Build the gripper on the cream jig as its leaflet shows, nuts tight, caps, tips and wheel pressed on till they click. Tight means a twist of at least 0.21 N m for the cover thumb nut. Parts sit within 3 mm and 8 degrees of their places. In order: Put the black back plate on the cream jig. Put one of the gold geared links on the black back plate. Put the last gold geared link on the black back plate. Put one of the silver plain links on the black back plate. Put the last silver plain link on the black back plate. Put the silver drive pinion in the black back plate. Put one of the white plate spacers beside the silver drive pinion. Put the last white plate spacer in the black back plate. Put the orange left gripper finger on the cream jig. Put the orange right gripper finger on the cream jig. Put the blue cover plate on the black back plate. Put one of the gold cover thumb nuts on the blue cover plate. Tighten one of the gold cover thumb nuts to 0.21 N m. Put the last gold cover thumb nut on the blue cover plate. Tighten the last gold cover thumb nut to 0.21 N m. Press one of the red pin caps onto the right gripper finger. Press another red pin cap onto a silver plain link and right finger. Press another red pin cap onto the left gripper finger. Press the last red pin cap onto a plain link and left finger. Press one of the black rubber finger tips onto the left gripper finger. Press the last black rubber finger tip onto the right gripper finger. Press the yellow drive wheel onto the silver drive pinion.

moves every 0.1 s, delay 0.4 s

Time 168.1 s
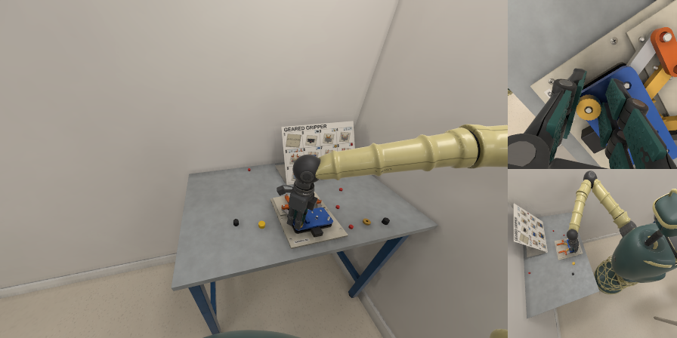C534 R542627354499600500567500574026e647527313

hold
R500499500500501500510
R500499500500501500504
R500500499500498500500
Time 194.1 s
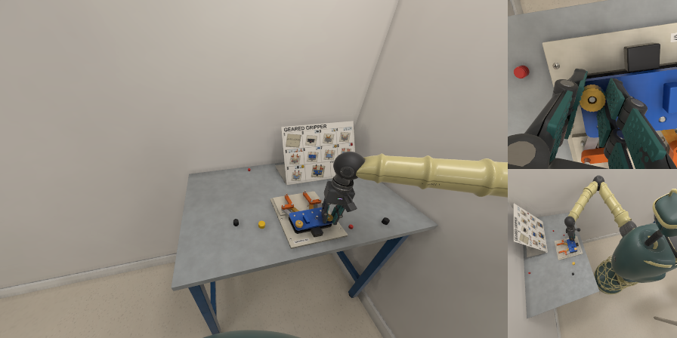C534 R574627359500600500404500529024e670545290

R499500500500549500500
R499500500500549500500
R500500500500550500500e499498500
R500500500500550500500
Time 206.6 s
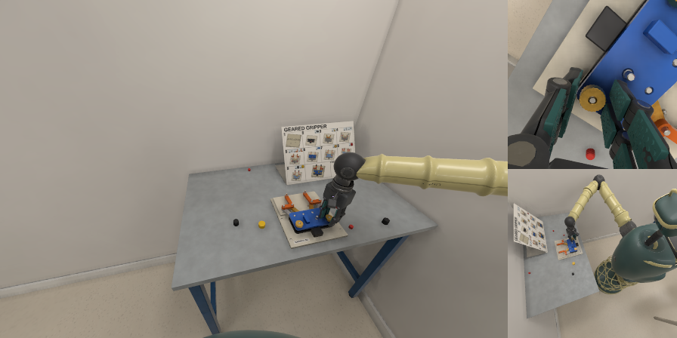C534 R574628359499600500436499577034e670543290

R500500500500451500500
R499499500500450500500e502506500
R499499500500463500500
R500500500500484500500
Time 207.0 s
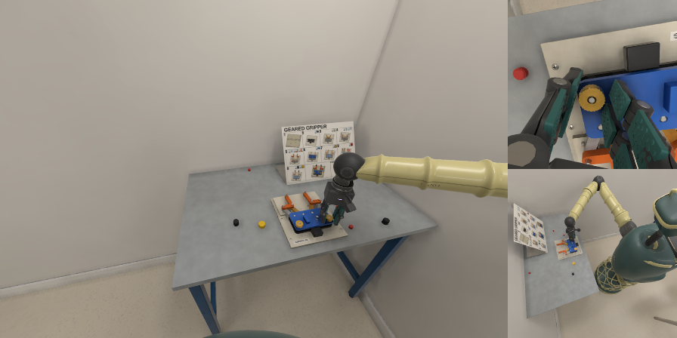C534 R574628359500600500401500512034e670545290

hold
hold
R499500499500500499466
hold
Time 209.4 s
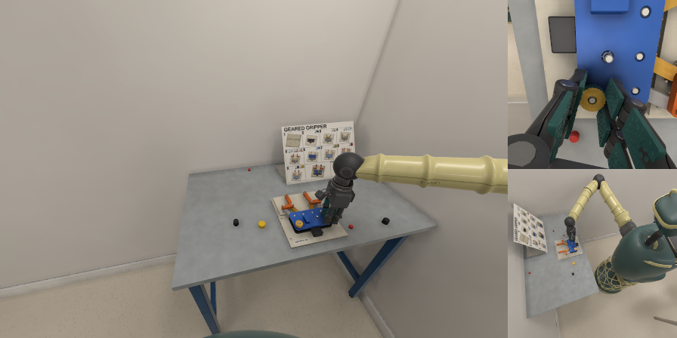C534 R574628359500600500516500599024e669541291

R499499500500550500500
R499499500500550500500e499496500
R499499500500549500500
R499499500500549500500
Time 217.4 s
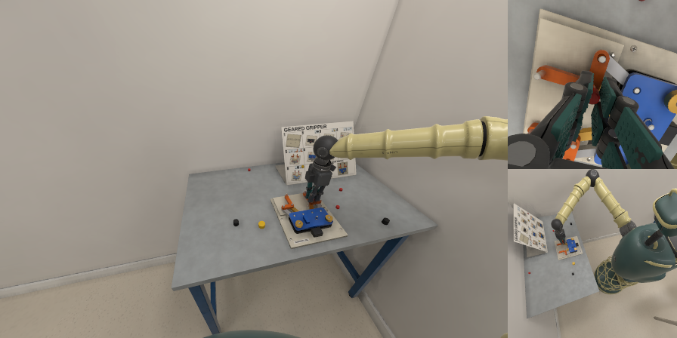C534 R564624383500600500523500403011e650526309

R500506500
R500507499
R500507499
R500507500
R500507500
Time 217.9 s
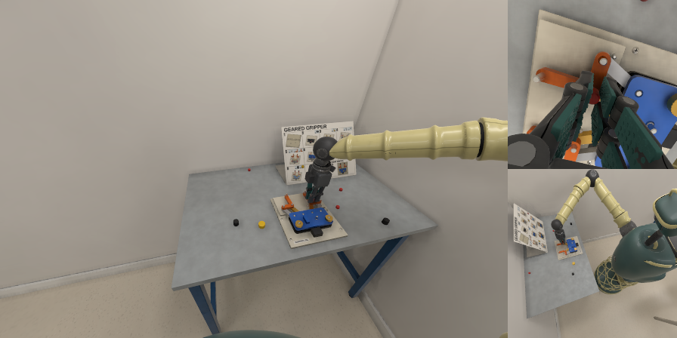C534 R564626383500600500523500403011e650527309

hold
R500507500
hold
hold
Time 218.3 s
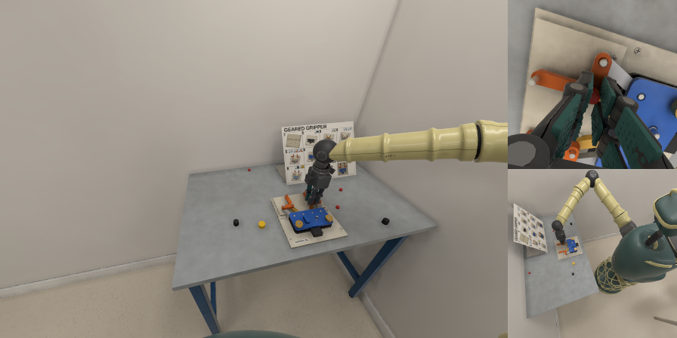C534 R565628383500600500523500403011e650527310

R500502500
R500497500
R500496500
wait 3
R500498500500500500523
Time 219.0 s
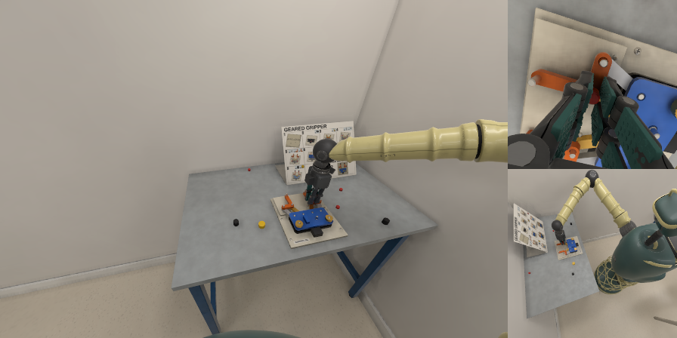C534 R565627383500600500523500403011e650527309

hold
hold
hold
hold
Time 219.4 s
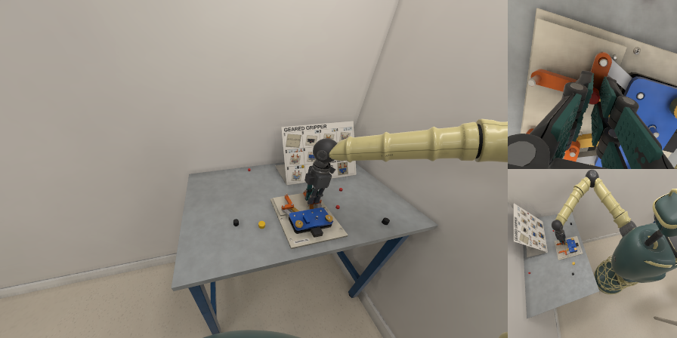C534 R565627383500600500523500403011e650527309

R499495499
R500488499
R506483500
R515482500
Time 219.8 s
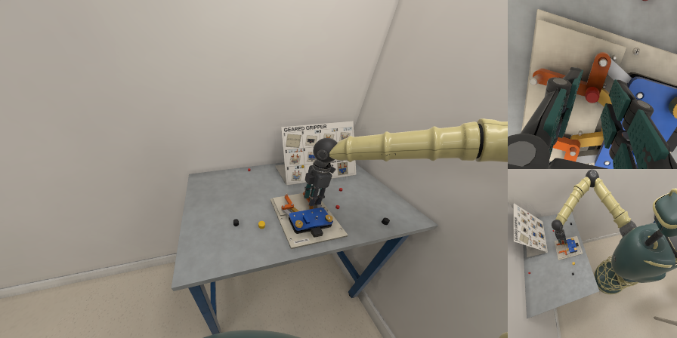C534 R565627383500600500523500403034e650527309

R528486500
R539493499e521510477
R544503500e523516477
R543513500e521517480
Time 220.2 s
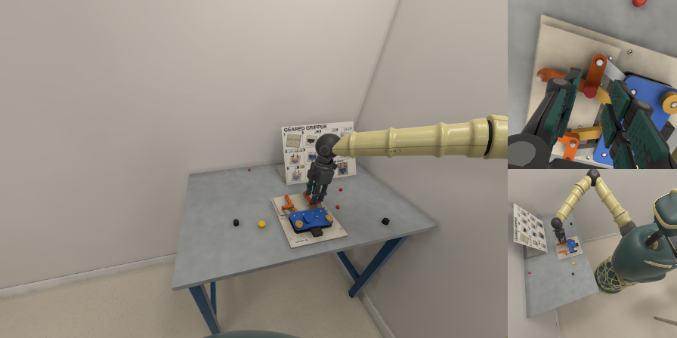C534 R567621383500600500523500403034e651525307

R536520500e516516486
R528523500e511514491
R519518500500500499500e507511495
R512512499
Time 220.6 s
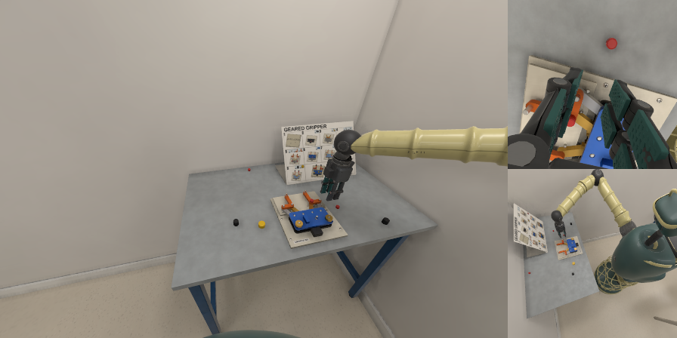C534 R583620383499600500523501403034e660529298

R505505500
hold
hold
hold
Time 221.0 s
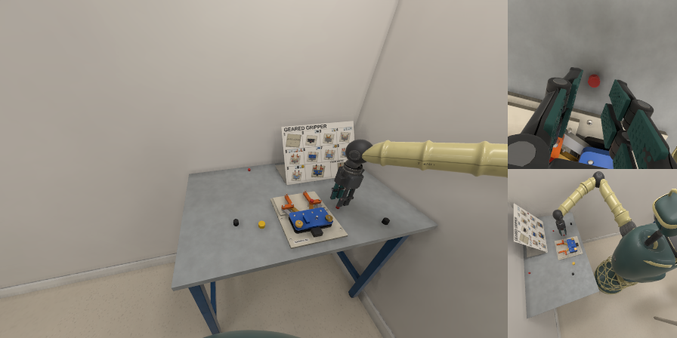C534 R595628383500600500523500403034e665535293

hold
hold
R499508499
R499515499
R499516500
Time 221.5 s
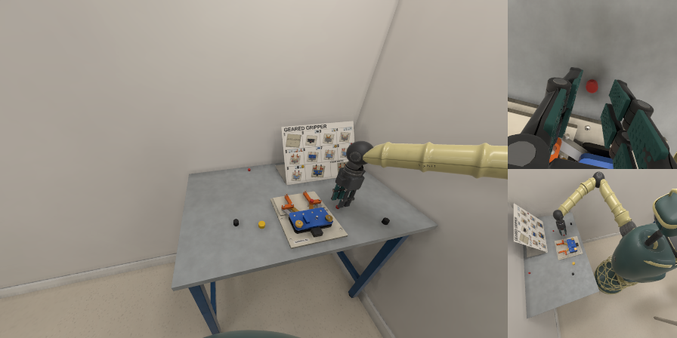C534 R596629384500600500523500403034e666536292

R499512500
R500508499
R500505499
R499503500
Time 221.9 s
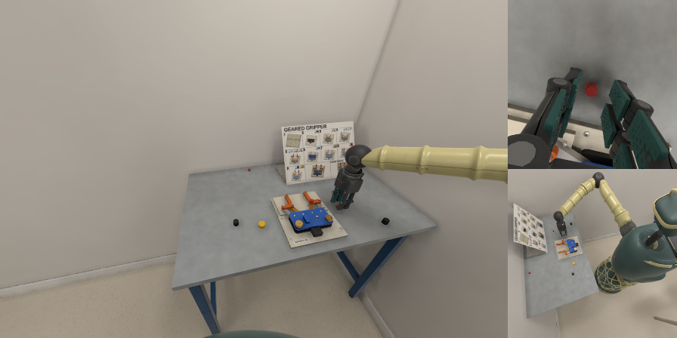C534 R595634383500600500523500403034e666537293

hold
hold
hold
hold
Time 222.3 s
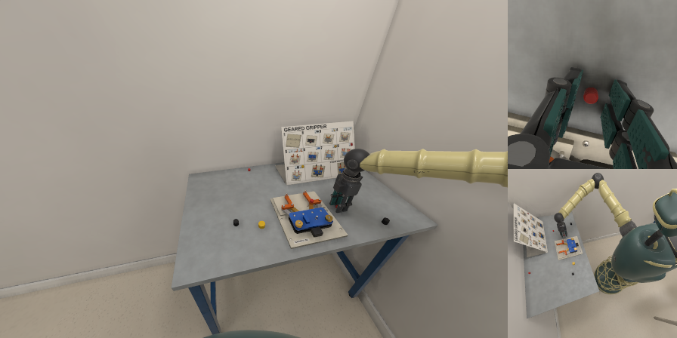C534 R595637383500600500523500403034e666538294

R500500500500500500466
hold
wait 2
R499499500
R499496500
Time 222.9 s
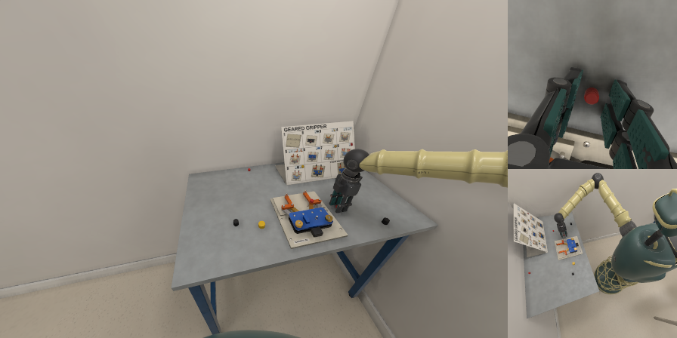C534 R595637383500600500523500403032e666538294

R499491500
R496486500
R492480500
R486474501
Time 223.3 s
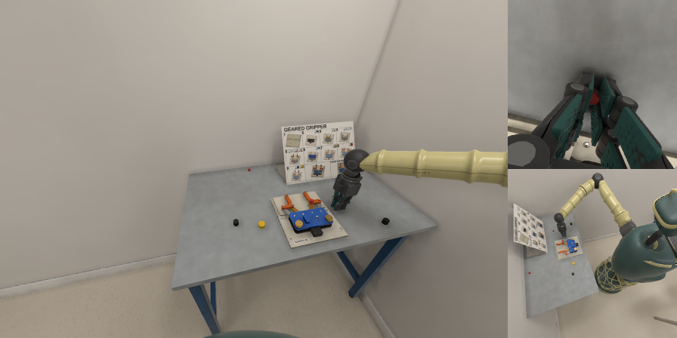C534 R595637383500600500523500403010e666538294

R480471502
R474474503
R470481503e486488514
R470495503e486493517
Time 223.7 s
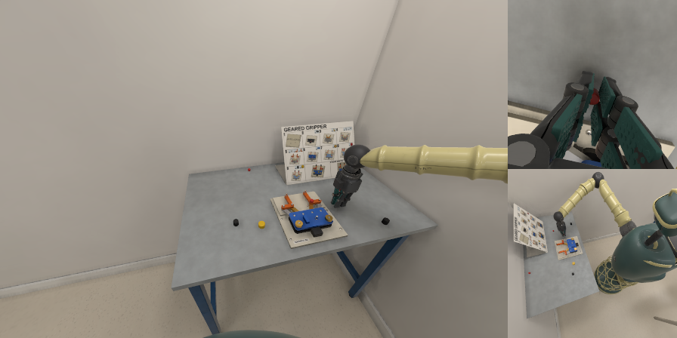C534 R594632384500600500523500403010e665536294

R472506503e486496518
R479509502
R487507500
R494503500
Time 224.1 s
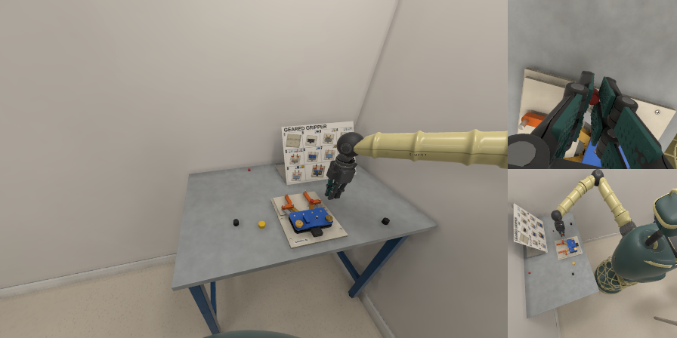C534 R584621385500600500523500403010e660530298

hold
hold
hold
R499501499
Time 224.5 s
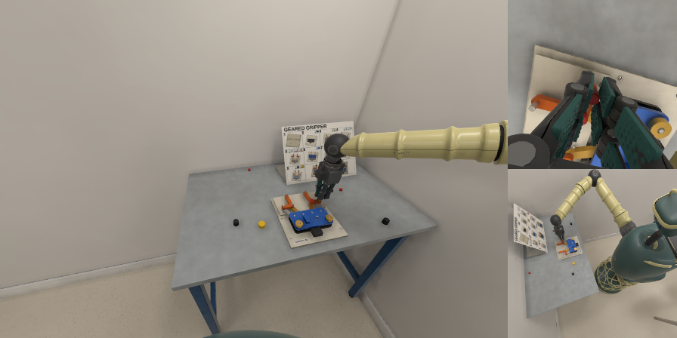C534 R574624385500600500523500403010e655528304

R498503499
R499505500
R499506500
R499506500
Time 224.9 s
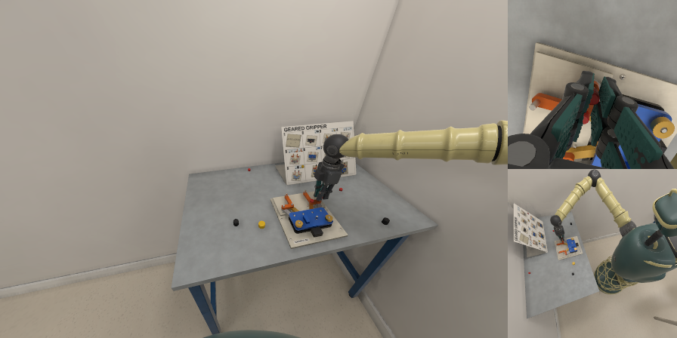C534 R574624385500600500523500403010e655528304

R500506500
R500509500
R500511500
R500510500
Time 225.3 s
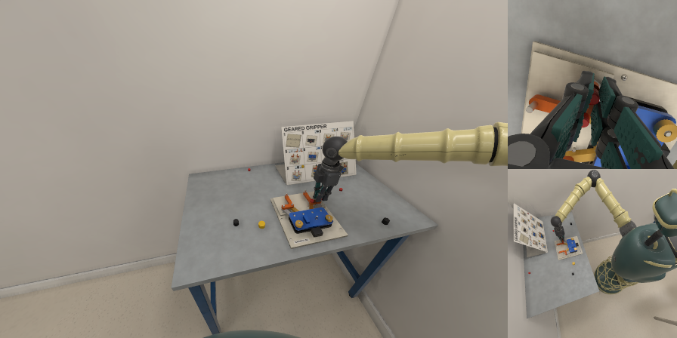C534 R574626385500600500523500403010e655529305

hold
hold
R499501500
R499497500
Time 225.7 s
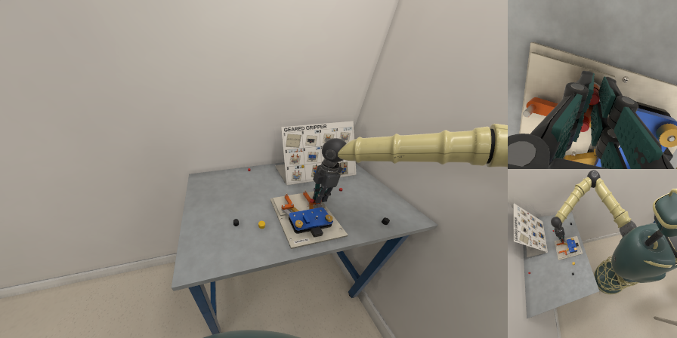C534 R574628385500600500523500403010e654529306

R500496499
hold
R499498500
hold
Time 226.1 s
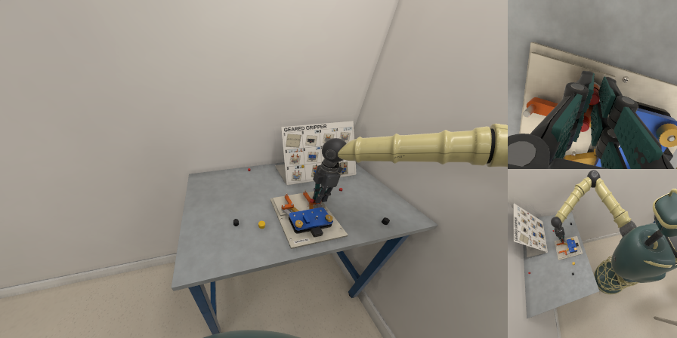C534 R574628385500600500523500403010e654529305

R499499500500500500524
hold
hold
hold
